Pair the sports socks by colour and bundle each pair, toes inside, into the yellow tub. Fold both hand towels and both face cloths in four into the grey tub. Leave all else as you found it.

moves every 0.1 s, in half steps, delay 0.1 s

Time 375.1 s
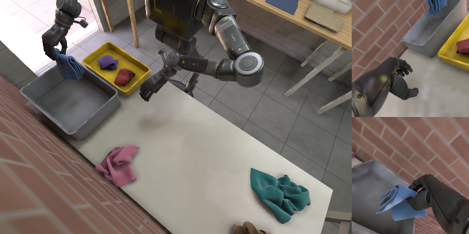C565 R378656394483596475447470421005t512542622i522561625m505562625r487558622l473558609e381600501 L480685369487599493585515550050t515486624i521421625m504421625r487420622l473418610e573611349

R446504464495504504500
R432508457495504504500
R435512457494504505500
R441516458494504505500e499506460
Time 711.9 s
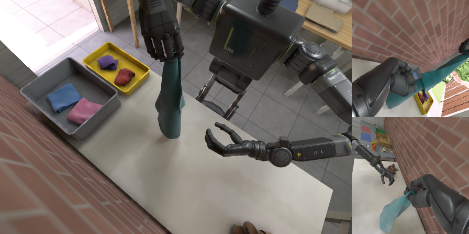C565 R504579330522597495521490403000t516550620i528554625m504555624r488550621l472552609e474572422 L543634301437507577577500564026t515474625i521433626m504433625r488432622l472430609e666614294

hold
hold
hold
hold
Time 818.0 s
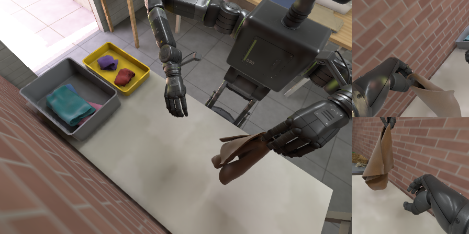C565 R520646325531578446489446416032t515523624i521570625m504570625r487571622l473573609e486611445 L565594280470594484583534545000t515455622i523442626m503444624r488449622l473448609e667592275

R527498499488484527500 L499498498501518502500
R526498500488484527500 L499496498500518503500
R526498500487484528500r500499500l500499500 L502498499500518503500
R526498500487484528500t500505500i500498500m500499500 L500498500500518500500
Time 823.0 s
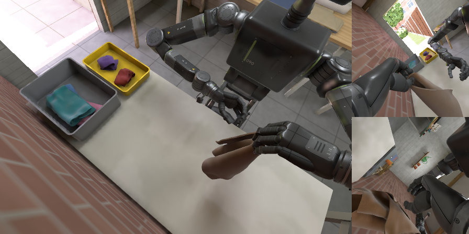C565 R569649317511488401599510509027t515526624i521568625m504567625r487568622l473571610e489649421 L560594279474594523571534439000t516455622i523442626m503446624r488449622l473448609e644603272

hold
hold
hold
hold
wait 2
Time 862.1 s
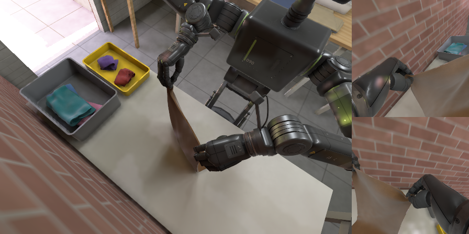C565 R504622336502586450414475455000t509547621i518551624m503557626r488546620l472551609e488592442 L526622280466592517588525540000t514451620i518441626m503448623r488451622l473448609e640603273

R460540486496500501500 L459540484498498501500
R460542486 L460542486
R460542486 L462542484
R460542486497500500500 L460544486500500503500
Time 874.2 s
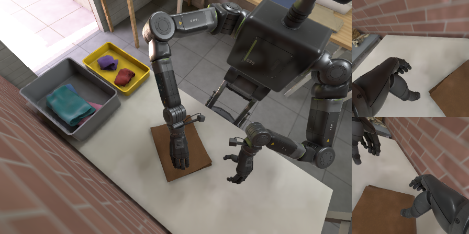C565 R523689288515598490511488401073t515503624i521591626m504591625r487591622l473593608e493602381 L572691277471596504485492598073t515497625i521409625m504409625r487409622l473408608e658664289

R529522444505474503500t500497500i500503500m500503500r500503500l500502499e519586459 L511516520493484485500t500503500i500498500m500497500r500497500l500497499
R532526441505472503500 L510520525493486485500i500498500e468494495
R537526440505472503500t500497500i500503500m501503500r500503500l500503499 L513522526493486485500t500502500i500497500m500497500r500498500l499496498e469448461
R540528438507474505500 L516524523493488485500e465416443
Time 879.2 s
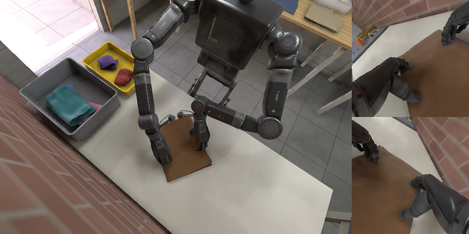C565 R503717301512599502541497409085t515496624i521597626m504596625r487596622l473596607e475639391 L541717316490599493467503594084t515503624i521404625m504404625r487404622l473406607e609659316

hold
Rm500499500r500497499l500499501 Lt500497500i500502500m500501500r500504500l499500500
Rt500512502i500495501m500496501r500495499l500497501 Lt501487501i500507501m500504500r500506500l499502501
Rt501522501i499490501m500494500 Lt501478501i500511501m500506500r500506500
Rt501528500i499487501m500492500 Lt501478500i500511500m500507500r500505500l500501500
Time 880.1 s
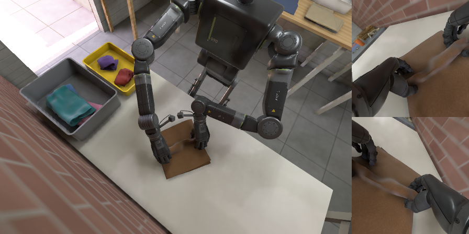C565 R503717301512599502541497409033t516533623i520577626m504583625r487587621l473589609e475639391 L540717316490599493467503594045t516477624i521421626m504415625r487415622l472414610e609659316

Rt499497501i500494499r500484500l500485500 Lt499515501i500492500m500497501r500496500l500496499
Rt499494501i500498500m500494500r500488500l500489500 Lt499517501i500491500m500496501r500495500l501497500
Rt499495502m500497501r500492500l500492500 Lt499516500i500493500m500496501r500495500
Rt499495502r500495500 Lt499513499m500496500r500496500l500499500
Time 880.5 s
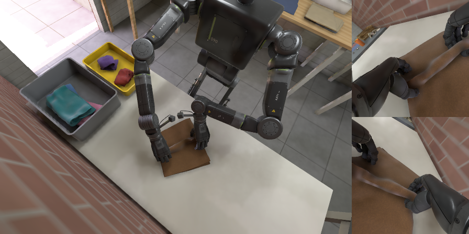C565 R503717301513599502541496409025t516530622i521570624m504571624r487570621l473571609e475639391 L540717316490599493467503594062t516490625i521413626m504413626r488412622l473411609e609659316

Rt499496501 Lt499509499i500499500l499498499
Ri500500501m500498500r500497500l500498500 Lt499506499
Rt500496500i500501501m500500501r500500501l500501500 Lt500499500i500498500r500503500l500501500
Rt500490501i500507501m500507501r500508501l500509501 Lt501485501i500505500m500503500r500506500l500502500
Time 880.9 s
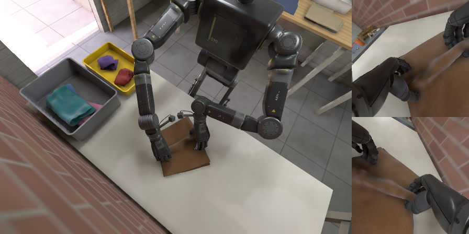C565 R503717301513599501541496409028t515527623i521570625m504569625r487566621l472568609e475639391 L540717316490599493467503594073t515499624i521411626m504410625r488409622l473412609e609659316

Rt500483501i501514500m500514500r500512501l500515501 Lt501471499i500512500m500507500
Rt499482501i501515500m500516500r500517500l500516500 Lt502461494i499519499m500511499
Rt499485500i500512500m500513500r500516499l501510499 Li500516498m500512498r500506500l499501499
Rt499489500i500508500m500509500r500513498l500506499 Lt501486496i500512498m500514499r500510500l499506498
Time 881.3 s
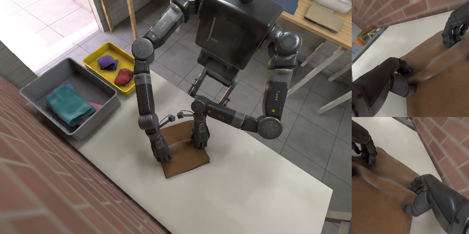C565 R503717301512599502541496409057t515512625i521584625m504583625r487581622l472584610e475639391 L540717316490599493467503594031t516468622i520425625m504418625r488416622l474417611e609659316

Rt500492500i500503500m500506500r500506499l500503499 Lt500501501m500511500r500514500l499511498
Rt500494500i500499500r501500500 Lt499507503i500503500r500512500l499510498
Rt500503500i500496500m500496500r500495501l500498500 Lt499508503i500500501m500502501r500506500l499504499
Ri500496500 Lt499514503i500493501m500495501r500496500l499495501
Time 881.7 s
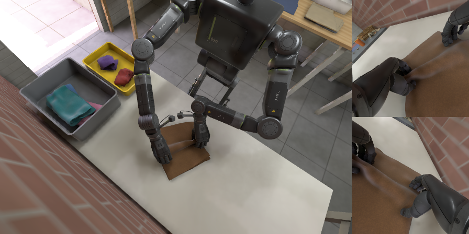C565 R503717301512599502541497409070t515504625i521588626m504590625r488589621l472588609e475639391 L541717316490599492467504594019t516465621i521432624m504430624r488430622l473429609e609659316

Rm500495500 Lt499521503i500487501m500489501r500488500l500487500
Rt500501500m500500501r500497500l500498500 Lt499522502i500486501m500487501r500488500
Rt500512500i500494500m500497500r500495500l500496500 Lt499519500i500488500m500489500r500488500l501492499
Rt501523498i500489499m500494499 Lt499515500m500492500r500491500l500496500
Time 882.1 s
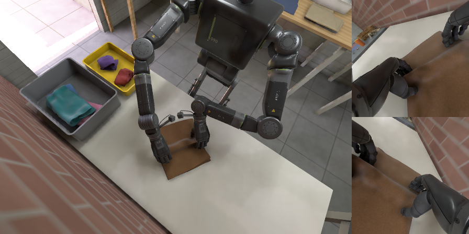C565 R503717301512599502541497409064t515506624i521584626m504586625r487584622l473585609e475639391 L540717316490599493467504594050t515484625i521419626m504419625r488420622l473417609e609659316

Rt501528497i499486499m500492499r500496500l500497500 Lt499511500i500498500r500493500
Rt501518497i500489499m500491500r500493500l500494500 Lt500507500i500501500m499497500
Rt500507498i500495499m500495500r500495500l500495500 Lt500499500i500501500m500499500r500505500l500503500
Rt499493501i500503500m500499500r500499500l500499500 Lt501485499i500506500m500503500r500507500l500504500
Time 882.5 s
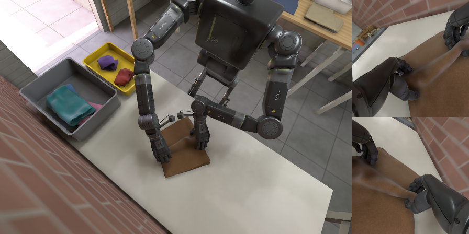C565 R503717301512599502541496409027t516532622i521570625m504577625r487577622l472579609e475639391 L540717316490599493467503594065t515494624i521415625m504413625r488412622l473414610e609659316

Rt499483503i500510501m500504501r500505500l500505500 Lt502472497i500512499m500507500
Rt499482502i500511501m500505501r500506500l500506500 Lt503461492i500518498m500511499r500504500
Rt499484501i500509501m500505501r500506500l500505500 Lt502472493i500516498m500512499r500507500l500505500
Rt499488500i500506500m500504500 Lt500490498m500510500r500510500l500509500
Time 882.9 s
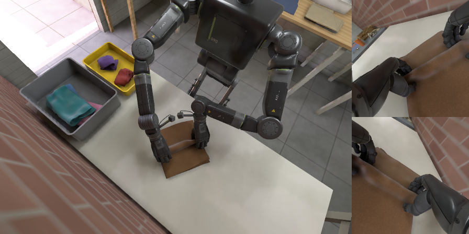C565 R503717301512599502541496409047t515517624i521580625m504580625r488581622l472583609e475639391 L541717316490599493467503594022t517463620i521429624m504422624r488420621l473418610e609659316

Rt499491500r500501500 Lt499504502i500504499m500507500r499511500l500511500
Lt498507503i500503500r499509500l500509500
Rt500501500r500496500l500496500 Lt499507502i500501500m500502500r500505500l500504500
Rt501514500i500494500m500497500r500495500l500495500 Lt499512503i500495501m500497501r500497500l500496500
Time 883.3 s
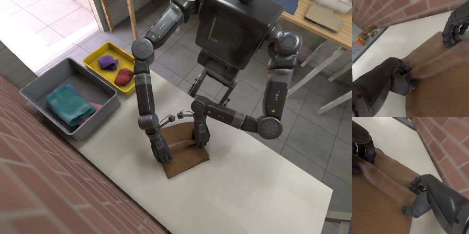C565 R503717301512599502541496409059t515509624i521584625m504583625r488582622l472584609e475639391 L541717316490599492467504594017t516464621i521433624m504430624r487432621l473430610e609659316

Rt502527496i500487499m500494499 Lt499518503i500489501m500492501r500490500l500490500
Rt503537491i500482497m500491498 Lt499518502i500488501m500491501r500489500l500489500
Rt502527493i500485498m500490499r500495500l500496500 Lt499516501i500491501m500492501r500490500
Rt500508499i500493499m500492500r500492500l500492500 Lt499513501i500494501m500495501r500493500
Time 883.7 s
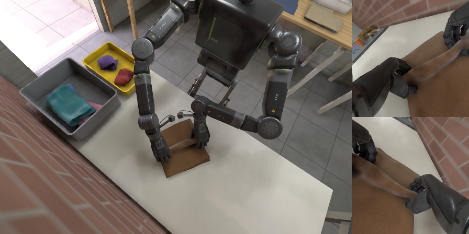C565 R503717301512599502541497409018t517539619i521569624m504576623r488578622l472579609e475639391 L540717316490599493467504594042t515480624i521423625m504423625r487423621l473420610e609659316

Rt499495503i500498501r500491500l500491500 Lt499510501i500496500
Rt499493503m500495501r500492500l500493500
Rt499494502i500500501m500497500r500496500l500497500 Lt500498500i500500499r500505500l500503499
Rt499490503i500504501m500502501r500503500l500503500 Lt501486498i500507499m500503499r500507500l500505499
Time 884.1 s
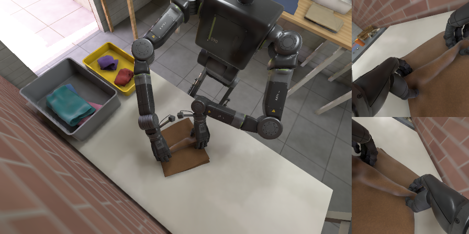C565 R503717301512599501541496409017t517536621i521566624m504570625r488568622l472570610e475639391 L540717316490599493467503594054t515489625i521418625m504420625r487418621l473419610e609659316

Rt499484503i500509501m500506501r500508500l500508500 Lt502473495i500513499m500506499
Rt499483502i500509501m500507501r500509500l500509500 Lt503464490i499518497m500509498
Rt499485501i500508500m500506501r500508500 Lt502475493m500509499r500504500l500503500
Rt499488500i500506500m499504500 Lt500493499i500507499m500507500r500507500l500506500
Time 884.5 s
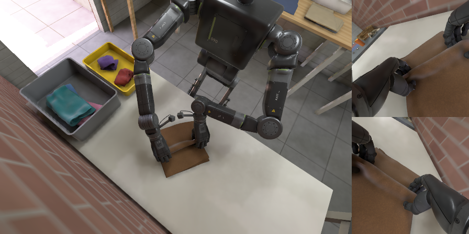C565 R503717301512599502541496409038t516522624i521574626m504575625r488575622l472578610e475639391 L541717316490599493467504594015t517459619i520433624m504427624r488425621l473423609e609659316

Rt499491500 Lt499503502i500504500r500508500l500507500
Rt499493500r500500499 Lt499506503i500503501r500507500l500506500
Rt500504500i500499500m500500501r500494500l500496500 Lt499506502i500501500r500503500
Rt501518498i500492499m500496500l500495500 Lt499510503i500497501m500498501r500498500l499498501
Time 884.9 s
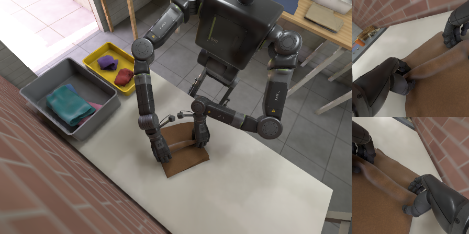C565 R503717301512599502541496409049t515514624i521578625m504578625r488578621l472579610e475639391 L541717316490599492467504594015t516462621i521434625m504431624r488433621l473431609e609659316

Rt502530494i500485498m500493499 Lt499515503i500493501m500495501r500493500l499493501
Rt503534490i500482497m500491498r500497500 Lt499515502i500493501m500495501r500493500l500492500
Rt501519494i500488497m500492498r500495500l501496500 Lt499514501i501494500m500495501r500493500
Rt500503500i500495499m500494499r500493500l501493500 Lt499511501i501496500m500496501
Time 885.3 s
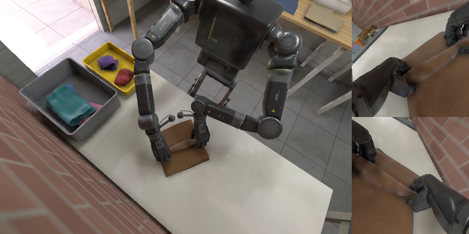C565 R503717301512599502541496409012t517541619i521565624m504572624r488572622l472574610e475639391 L540717316490599493467504594033t515475624i521428625m504428625r488427621l472424609e609659316

Rt499497502i500498500m500495500r500494500 Lt500509501i501497500r500496501
Rt499495502i500499500r500495500l500495500
Rt499495502i500500501m500498501r500498500l500498500 Lt500497500i500501500m499500500r500505500l500505500
Rt499492503i500503501m500501501r500502500l500503500 Lt501485497i499507499m500503499r500507500
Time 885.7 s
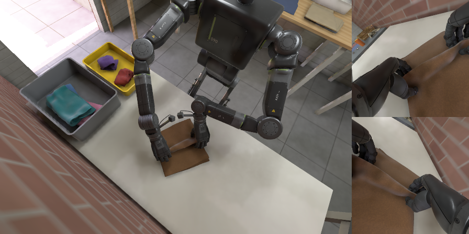C565 R503717301512599501541496409014t516537621i521565624m504568624r488565622l473567610e475639391 L540717316490599493467503594042t515482624i522425625m504425625r488424622l473423609e609659316

Rt499487503i500506501m500503501r500506500l500507500 Lt502473494i499513498m500507499
Rt499487502i500506500m500504500r500507500l500507500 Lt503470490i499515496m500508498l500502500
Rt499488501i500505500m500504500r500506500 Lt501482495i500511498m500507499r500504500l500503500
Rt499490501i500504501m500503501 Lt500496500i500505499m500504500r500505500l500505500
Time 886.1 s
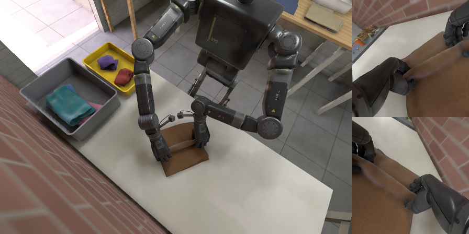C565 R503717301512599502541496409028t516527624i521570625m504570625r488571622l473573610e475639391 L541717316490599493467504594011t517460619i521435624m504432624r488430622l473428609e609659316

Rt499492501i500503501m500502501r500503500 Lt500501502i500503500m500502501r500505500l500505500
Rm500502501 Lt499503502m500502501r500505500l500505500
Rt500501500i500499500m500501500r500495500l500496500 Lt499503501i500502500r500503500l500502500
Rt500511498i500494498m500498499r500492500l500494500 Lt499507501i500499500m500499500r500499500l500498500
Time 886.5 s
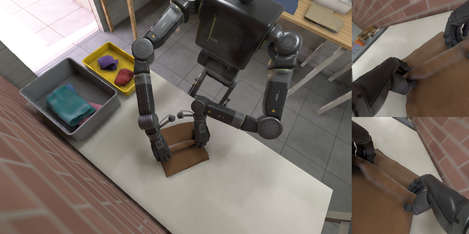C565 R503716301512599502541496409037t515521625i521573626m504572625r488574622l473574610e475639391 L541717316490599492467504594013t516462622i521435624m504434625r488436622l473435609e609659316

Rt501520496i500490498m500495499 Lt499511502i500497501m500497500r500495500l500495500
Rt502525493i500487497m500494499 Lt499512502i500496501m500497501r500495500l500494500
Rt501517495m500495499r500498500 Lt499510502m500497501r500495500
Rt500506498i500495499m500496499r500496500l500497500 Lt499509501i500497500r500496500
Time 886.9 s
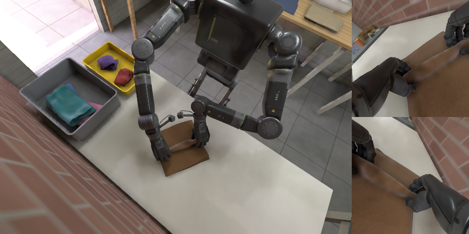C565 R503717301512599502541496409012t516538621i521563624m504568624r488566622l473568610e475639391 L540717316490599493467504594024t515471623i521432625m504432625r488432621l473429609e609659316

Rt500503500i499497500m500496500 Lt500501501i500501500m500499501r500503500l500504500
Rt500502500m500497500l500497500 Lt501492499i500504499m500502500r500506500l500506500
Rt500501500i500498500r500497500l500498500 Lt501483496i500509498m500504499
Rt500499501m500498500r500497500l500497500 Lt502478493i500511497m500505498
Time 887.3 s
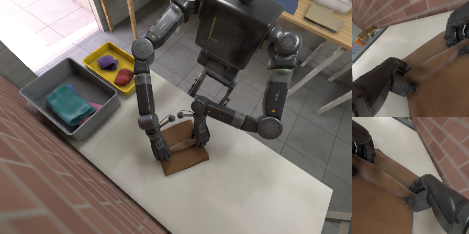C565 R503717301512599501541496409012t516537622i521563624m504566624r488564622l473565610e475639391 L540717316490599493467504594023t516471624i521434625m504433625r488435622l473433609e609659316

Rt500503499i500496499m500497500 Lt502476490i499514496m500507498r500502500l500502500
Rt500504499 Lt502481493r500502500
Rt501512496i499492498m500495499r500498499 Lt503478491i499514496m500506499r500502500l500502500
Rt502520492i499487496m501492498 Lt503477489i500515495m500507498r500503500l500503500
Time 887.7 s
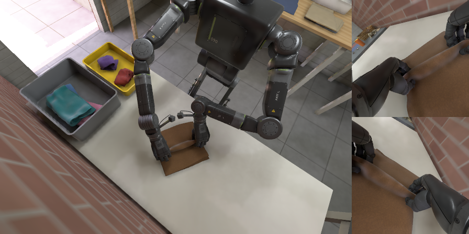C565 R503717301512599502541496409012t516537622i521562624m504565625r487562622l472562610e475639391 L541717316490599493467504594009t516461621i520438624m504436624r488437621l473435609e609659316

Rt503525489i499485495m501491497r500498499l500499500 Lt503476489i500516495m500508498r500504500l500503500
Rt503526488i500484494m501492497r500497500l500498500 Lt503476488i500517494m501509497l500503500
Rm500492497 Lt503475488r500503500
Rt503526487i500483494m500491497r500497500l500498500 Li499518493m500509497r500503500l500502500
Lr500503500
Rt503526487r500497499 Lt503474487i498518494m500509497
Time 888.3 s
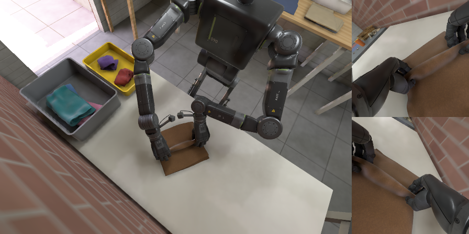C565 R503717301512599502541496409007t516539622i522560625m504562624r487560622l472560610e475639391 L541717316490599492467504594007t516460622i522439625m504438624r488440622l473440609e609659316

Rt503527487m500491497r500497499l500499500 Lr500503500l499501500
Ri498483494m500490497r500497499
Ri498482493r500497500l500499500 Lt503473487i499519493m501509497r500503499l500502500
Rt503528486r500497500l500499500 Lr500503499
Ri500481493m501490496r501497500l500498500 Lt503472486m501510496
Lr500503500l500501500
